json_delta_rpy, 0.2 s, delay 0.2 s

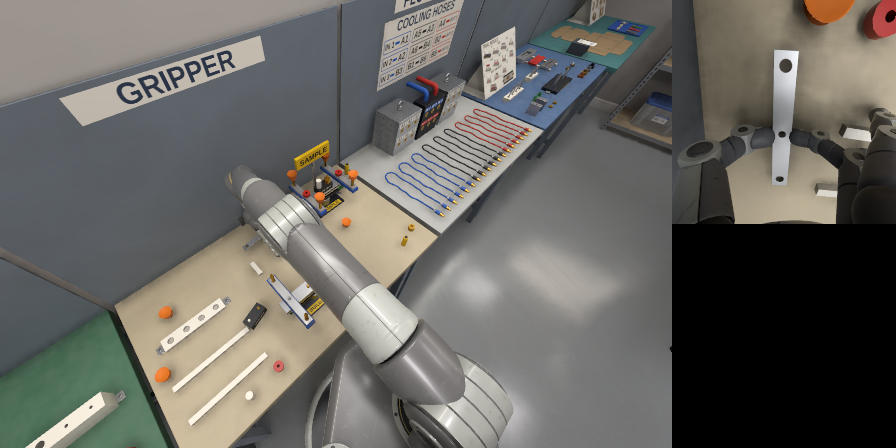R 549 547 860, -1 -2 -100, -49 -87 2, 17, tips 0 -23 157, 30 113 166, 0 17 159, -30 113 166. Base. Camera 13 170 1725, 59 10 -80, 17 -99 0

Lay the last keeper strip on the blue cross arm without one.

{"arm": {"position": {"x": -3.9, "y": -8.8, "z": 38.5}, "rotation": {"roll": 0.1, "pitch": -0.1, "yaw": 6.0}, "grip": 0.01, "index": {"index_x": 0.0, "index_y": -5.0, "index_z": 3.3}, "middle": {"middle_x": 0.0, "middle_y": -0.9, "middle_z": -0.7}, "ring": {"ring_x": 0.0, "ring_y": -4.9, "ring_z": 3.3}}}
